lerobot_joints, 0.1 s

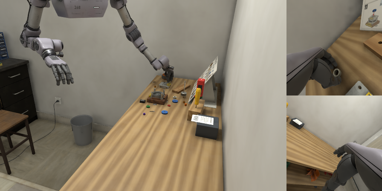R joints -40 8 138 0 -40 0, 323 -291 287, 35 -8 -93, 93 13 34, 96, tips 15 -12 123, 26 105 124, 5 106 125, -16 106 122, -40 102 103. L joints -14 34 49 -3 -46 111, 163 698 24, 0 1 -100, 24 -97 -1, 33, tips 15 -23 125, 23 -71 126, 5 -71 125, -11 -40 66, -27 -37 59. Torso joints 698. Base. Camera 1273 -666 658, -66 63 -41, 68 73 3
{"right_j1.pos": -40.0, "right_j2.pos": 8.4, "right_j3.pos": 137.6, "right_j4.pos": -0.1, "right_j5.pos": -40.5, "right_j6.pos": -0.3, "right_grip.pos": 100, "right_thumb_x.pos": 15.0, "right_thumb_y.pos": -12.0, "right_thumb_z.pos": 123.1, "right_index_x.pos": 25.9, "right_index_y.pos": 105.4, "right_index_z.pos": 124.4, "right_middle_x.pos": 5.0, "right_middle_y.pos": 106.3, "right_middle_z.pos": 125.3, "right_ring_x.pos": -16.1, "right_ring_y.pos": 106.2, "right_ring_z.pos": 121.7, "right_little_x.pos": -39.7, "right_little_y.pos": 102.0, "right_little_z.pos": 103.2, "left_j1.pos": -14.0, "left_j2.pos": 34.0, "left_j3.pos": 49.1, "left_j4.pos": -3.0, "left_j5.pos": -46.2, "left_j6.pos": 111.3, "left_grip.pos": 34, "left_thumb_x.pos": 15.2, "left_thumb_y.pos": -22.8, "left_thumb_z.pos": 124.6, "left_index_x.pos": 22.6, "left_index_y.pos": -70.6, "left_index_z.pos": 125.6, "left_middle_x.pos": 5.0, "left_middle_y.pos": -70.8, "left_middle_z.pos": 125.4, "left_ring_x.pos": -11.3, "left_ring_y.pos": -40.0, "left_ring_z.pos": 65.9, "left_little_x.pos": -27.0, "left_little_y.pos": -37.2, "left_little_z.pos": 59.1, "t1.pos": 697.6, "forward.pos": 0.0, "left.pos": 0.0, "turn_left.pos": 0.0}

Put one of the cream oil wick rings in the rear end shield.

{"right_j1.pos": -40.0, "right_j2.pos": 8.4, "right_j3.pos": 137.6, "right_j4.pos": 0.0, "right_j5.pos": -40.5, "right_j6.pos": -0.3, "right_grip.pos": 100, "right_thumb_x.pos": 15.0, "right_thumb_y.pos": -12.0, "right_thumb_z.pos": 123.1, "right_index_x.pos": 25.9, "right_index_y.pos": 105.4, "right_index_z.pos": 124.4, "right_middle_x.pos": 5.0, "right_middle_y.pos": 106.3, "right_middle_z.pos": 125.3, "right_ring_x.pos": -16.1, "right_ring_y.pos": 106.2, "right_ring_z.pos": 121.8, "right_little_x.pos": -39.7, "right_little_y.pos": 102.0, "right_little_z.pos": 103.2, "left_j1.pos": -12.2, "left_j2.pos": 33.2, "left_j3.pos": 45.8, "left_j4.pos": -4.4, "left_j5.pos": -44.5, "left_j6.pos": 111.4, "left_grip.pos": 34, "left_thumb_x.pos": 15.3, "left_thumb_y.pos": -22.6, "left_thumb_z.pos": 124.6, "left_index_x.pos": 22.3, "left_index_y.pos": -70.5, "left_index_z.pos": 125.9, "left_middle_x.pos": 5.0, "left_middle_y.pos": -70.5, "left_middle_z.pos": 125.7, "left_ring_x.pos": -11.3, "left_ring_y.pos": -40.0, "left_ring_z.pos": 66.0, "left_little_x.pos": -27.1, "left_little_y.pos": -37.1, "left_little_z.pos": 59.1, "t1.pos": 697.6, "forward.pos": 0.0, "left.pos": 0.0, "turn_left.pos": 0.0}
